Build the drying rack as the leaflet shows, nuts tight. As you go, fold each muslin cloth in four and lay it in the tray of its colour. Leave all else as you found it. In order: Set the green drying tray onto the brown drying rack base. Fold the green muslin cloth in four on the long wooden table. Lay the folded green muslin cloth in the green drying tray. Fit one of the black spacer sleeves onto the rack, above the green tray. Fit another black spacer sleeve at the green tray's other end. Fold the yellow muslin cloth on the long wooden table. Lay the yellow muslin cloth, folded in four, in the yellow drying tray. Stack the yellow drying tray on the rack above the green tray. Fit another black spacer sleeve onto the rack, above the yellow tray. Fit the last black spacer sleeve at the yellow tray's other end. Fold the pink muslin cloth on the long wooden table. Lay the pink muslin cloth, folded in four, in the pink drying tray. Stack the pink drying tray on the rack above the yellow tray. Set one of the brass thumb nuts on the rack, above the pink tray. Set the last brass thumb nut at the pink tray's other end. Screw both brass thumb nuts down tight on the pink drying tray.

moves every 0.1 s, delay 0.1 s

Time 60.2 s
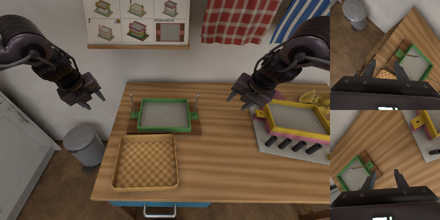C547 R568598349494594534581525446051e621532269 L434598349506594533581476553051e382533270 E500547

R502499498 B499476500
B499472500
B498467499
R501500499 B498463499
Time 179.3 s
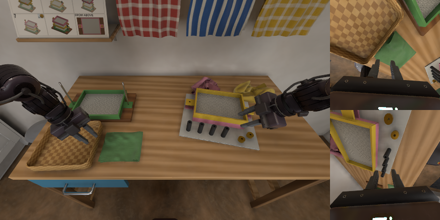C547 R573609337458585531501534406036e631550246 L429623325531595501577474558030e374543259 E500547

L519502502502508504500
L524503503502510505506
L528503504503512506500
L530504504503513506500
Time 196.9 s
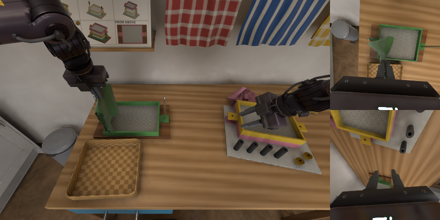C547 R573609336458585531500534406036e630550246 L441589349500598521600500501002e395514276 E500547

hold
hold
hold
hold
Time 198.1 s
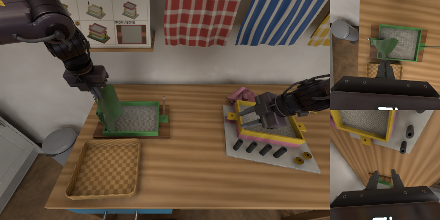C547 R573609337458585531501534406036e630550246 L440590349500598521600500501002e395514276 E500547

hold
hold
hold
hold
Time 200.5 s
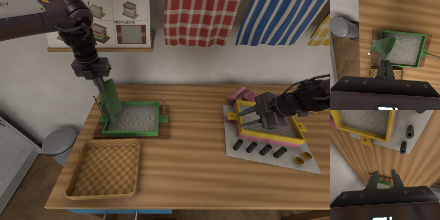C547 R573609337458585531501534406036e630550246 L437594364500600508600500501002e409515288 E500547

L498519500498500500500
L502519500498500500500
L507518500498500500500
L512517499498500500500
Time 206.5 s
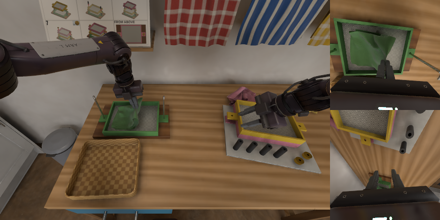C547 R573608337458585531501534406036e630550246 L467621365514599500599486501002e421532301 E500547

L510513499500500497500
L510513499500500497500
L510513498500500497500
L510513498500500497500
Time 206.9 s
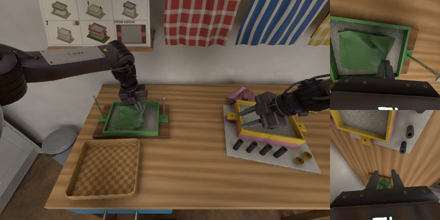C547 R573608337458585531501534406036e630550246 L472627365518598500598482501002e422536303 E500547

L510513499
L509513499501500498500
L508513499
L507511499500500499500
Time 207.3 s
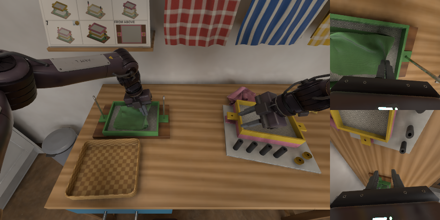C547 R573608337458585531501534406036e630550246 L477633365522598500598478500002e423540304 E500547

L505509499
L503506498
L501503498
hold
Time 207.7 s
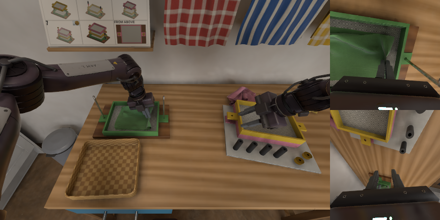C547 R573608337458585531501534406036e630550246 L480637365522597500597478500002e425543305 E500547

hold
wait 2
L500500499
L501502499
L501504499
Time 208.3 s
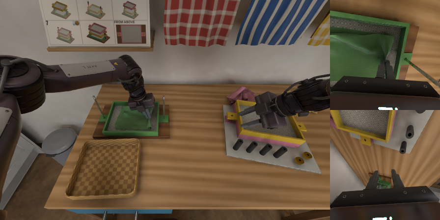C547 R573608337458585531501534406036e630550246 L480638365522597500597478500002e425543305 E500547

L501505499
L501504499
L500504498
hold
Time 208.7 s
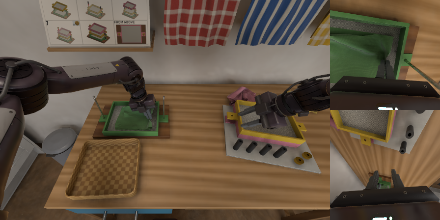C547 R573608337458585531501534406036e630550246 L481639366522597501597478500002e426544306 E500547

hold
L498503497499500500522
hold
hold
hold
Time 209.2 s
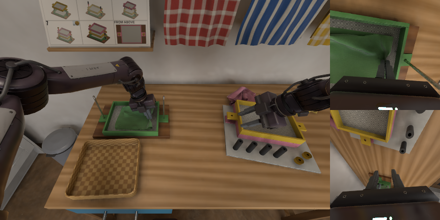C547 R573608337458585531501534406036e630550246 L481639366523597500597477500002e426544306 E500547

L499503498
hold
hold
hold
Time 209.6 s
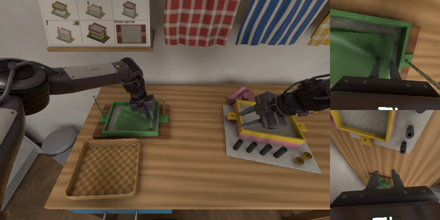C547 R573608337458585531501534406036e630550246 L481640365522597500597478501024e426545306 E500547

hold
L499496499
L498493499
L498489498e503493500
L498486498500500501500e504490500
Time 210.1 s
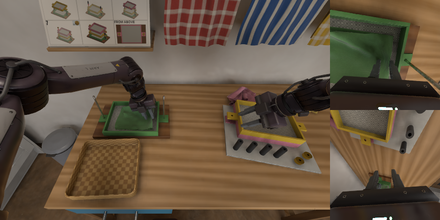C547 R573608337458585531501534406036e630550246 L481639365522597500597478501024e426544305 E500547

L497484499
L497484499
L496479498501500500500
L493476496502500501500
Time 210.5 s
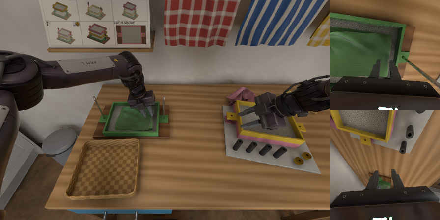C547 R573609337458585531501534406036e630550246 L480633365521598500598479501024e426540305 E500547

L490472495502500501500
L488470494502500500500
L488469494503500499500
L488469494503500500500
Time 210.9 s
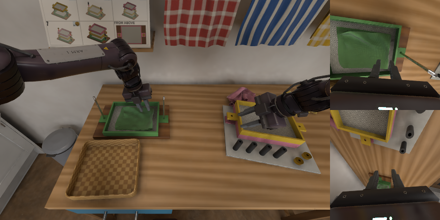C547 R573609337458585531501534406036e630550246 L477621364521598503598479500024e420533302 E500547

L488469495503500500500
L487469494503500500500
L482473492503500500500
L475478490504500500504e478488482
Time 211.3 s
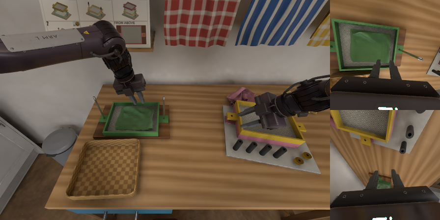C547 R573609337458585531501534406036e630550246 L472608362521597508598479499024e412527296 E500547

L467484487506500500500
L461488485508500501507
L458490484508500501500
L458490485507500501505
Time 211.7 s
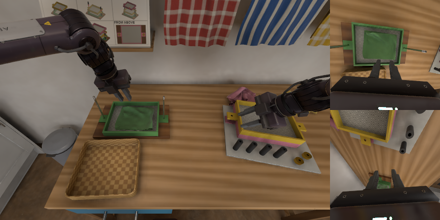C547 R573609337458585531501534406036e630550246 L458600357520596517598480497029e399523286 E500547

L459490485507500501500
L459490485508500501500
L459490484508499501500
L460489484508499501505e476513463
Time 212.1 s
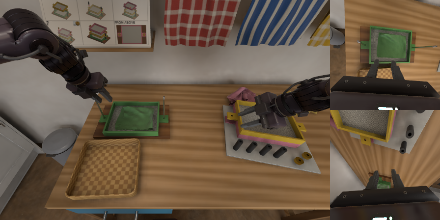C547 R573609337458585531501534406036e630550246 L443596351519594527598481495034e384527270 E500547

L463490486507500501500
L467492487506500501500
L473494490505500501500
L480495493503500500500
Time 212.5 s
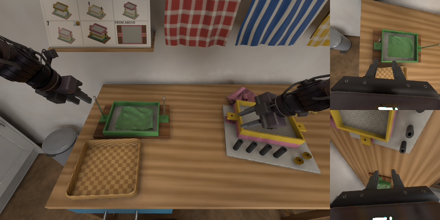C547 R573609337458585531501534406036e631550246 L424592345518590539598483494039e374535255 E500547

L490496496502500500500
hold
hold
hold
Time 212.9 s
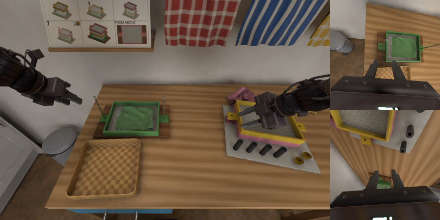C547 R573609337458585531501534406036e631550246 L419590343518589542598484493039e372539249 E500547

hold
hold
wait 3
L503500501499503501503
L506501502499506503506
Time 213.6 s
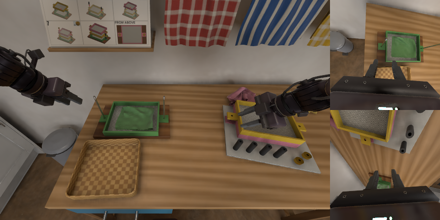C547 R573609337458585531501534406036e631550246 L419590343517589542598484493039e372539250 E500547

L509503504498508505500
L512503505498511506505
L514503506498513507500
L514504506498514507504
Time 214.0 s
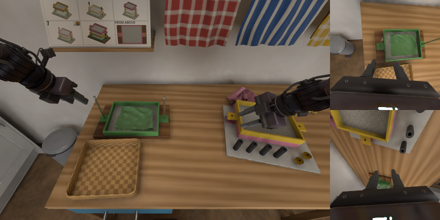C547 R573609337458585531501534406036e631550246 L423592345516591537598490481049e375534255 E500547

L514505506497515507500e515482522
L514504507497515508504
L514503507498515508500
L514504506498515507504
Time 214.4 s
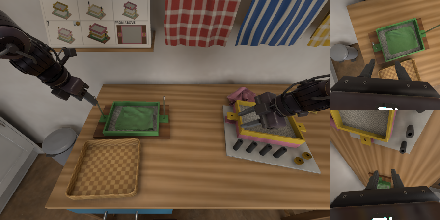C547 R573609337458585531501534406036e631550246 L429594349513595530592500460057e381527265 E500547

L514504506497514507500
L513504507497514508504
L514504507498515508500
L514505507498515507504
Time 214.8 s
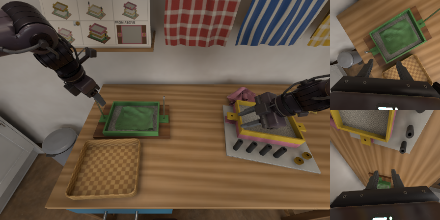C547 R573609337458585531501534406036e631550246 L435596352508597523580508440065e389522274 E500547

L513504507497515507500
L512505507497515507500
L512508507498515506500
L510512507497515504500
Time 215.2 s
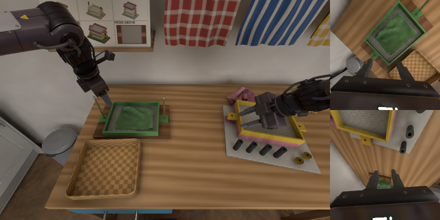C547 R573609337458585531501534406036e630550246 L441598355502598518563513423069e398518282 E500547

L508517506496515502500
L506519506496516501500e518503515
L506520506496516501500
L506520507496516501500
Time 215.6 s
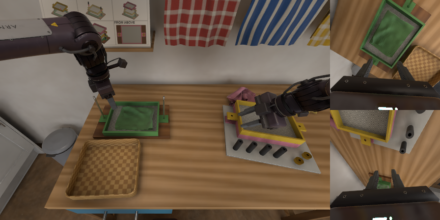C547 R573609337458585531501534406036e630550246 L445605359501599512542510410069e406519288 E500547

L507521506496516501500e519513517
L507520506496516501500e518516517
L506520506496516502500e520516517
L506520506496515501500
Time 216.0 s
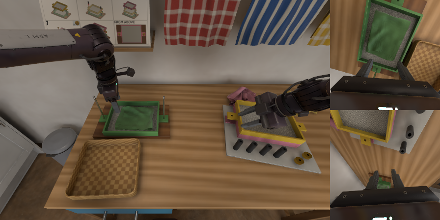C547 R573609337458585531501534406036e630550246 L449614362501600505518504402069e413523295 E500547

L504522504497511501500
L501524502499506501500e509520510
L499526499500503500500e503521508
L499527499e502518506
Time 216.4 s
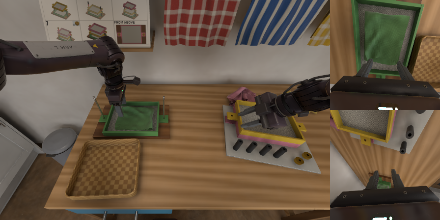C547 R573609337458585531500534406036e630550246 L451624364499600500501500400069e419530300 E500547

L499527499e503518506
L499526498e503521506
L500520499e503519505
L499514499e503516504
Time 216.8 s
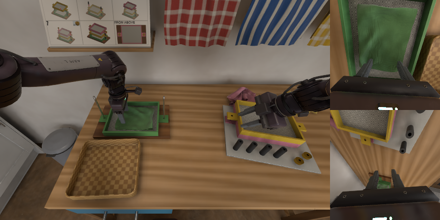C547 R573609337458585531501534406036e630550246 L451635364500600500500500400069e419538302 E500547

L499508499e502508502
L499504498e503506502
L499502498e504504502
L499502499
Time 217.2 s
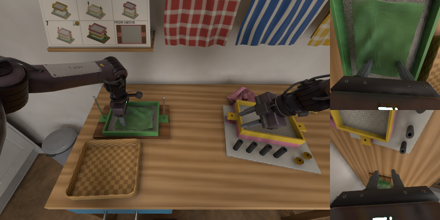C547 R573609337458585531501534406036e630550246 L451641364500600500500500400069e419541303 E500547

hold
hold
hold
L498500499
L497500499
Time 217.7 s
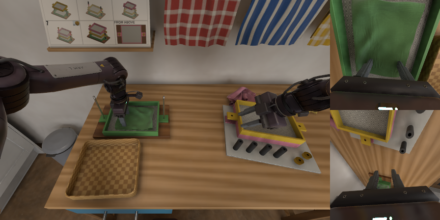C547 R573609337458585531501534406036e630550246 L451641365500600500500500400069e419542303 E500547

L495500499
L494500499
L494500499
L494500499
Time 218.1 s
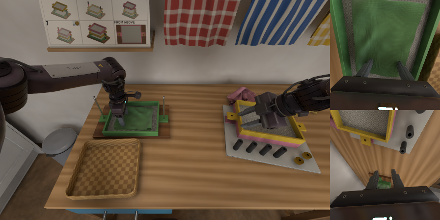C547 R573609337458585531501534406036e630550246 L449641365500600500500500400069e418542303 E500547

L493500499
L493500499
L494500499
L494500499
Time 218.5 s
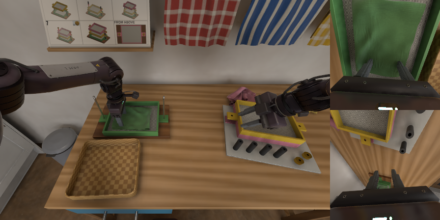C547 R573609337458585531501534406036e630550246 L447641365500600500500500400069e417541302 E500547

L495500499
L496500499
hold
hold
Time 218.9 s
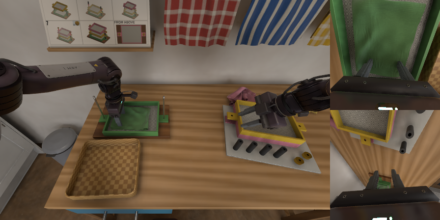C547 R573609337458585531501534406036e630550246 L445641365500600500500500400069e416541302 E500547

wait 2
R499499497 L499496499
R499499496 L500491499
R499499494 L500486499
R499499493 L500482498
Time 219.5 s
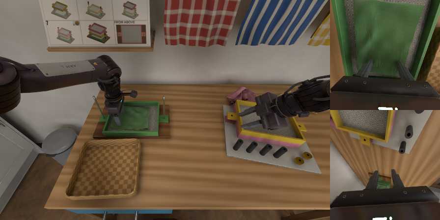C547 R573609336458585531501534406036e630550245 L445640365500600500500500400069e416540302 E500547

R500499492 L500478498
R500500492501499498500 L501477498500499500500
R500501493504496494500 L501478498501497500500
R501502494508492491500 L501479498502494500500
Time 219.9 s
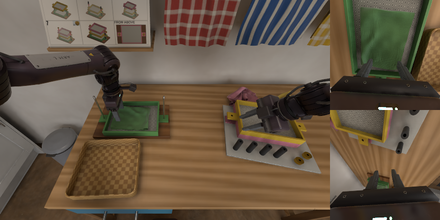C547 R573609333459586531501535406036e631551243 L446631365500600500501500400069e415536300 E500547

R501502495509491489500 L500479497502494499500
R501503495509491488500 L500479496503494499500
R501503495509491488500 L501479496503494499500
R501502495509491489500 L500479496502493500500
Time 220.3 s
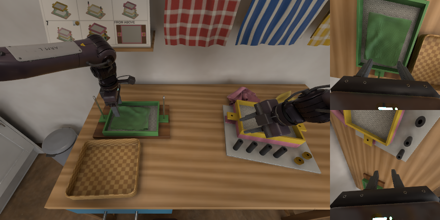C547 R574610331469587538522546414036e631551240 L447621364501600504511504401069e412532298 E500547

R501502496509491489500 L500479497502493500500
R502502496509492488500 L501479497503494499500
R501502496509492488500 L501479496503494499500
R500502496509491489500 L501479497502494500500
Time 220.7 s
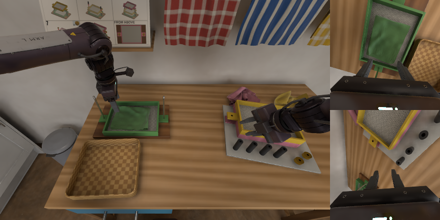C547 R575611330478586546539551423036e631552236 L447613363500600508520507402069e409528295 E500547

R501502495509491489500 L500479497502494500500e502486495
R502502496509491489500 L500479497503494499500e501483493
R501501496509491489500 L499479495503493499500e499487493
R500502496509491489500 L497481494502493499500
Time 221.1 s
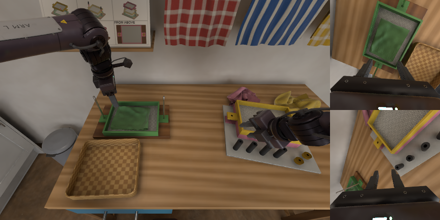C547 R576613329486582556560552439036e631553231 L448603362500599512530512405069e408522292 E500547

R500504497506493489500 L490486491502490497500
R500505497503494489500 L483490487503487495500
R499506498502494490500 L478492485503486493500
R500507498502495490500 L475494483503485492500
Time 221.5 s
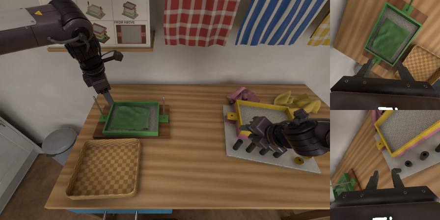C547 R576615328493579561574545450036e631553229 L443597358503599517546513412069e401520286 E500547

R501507497502495490500 L475494483503485493500
R501506497502495490500 L476493483503485493500
R501507498502495490500 L476494484502485493500
R501507499501494490500 L476494484502485493500
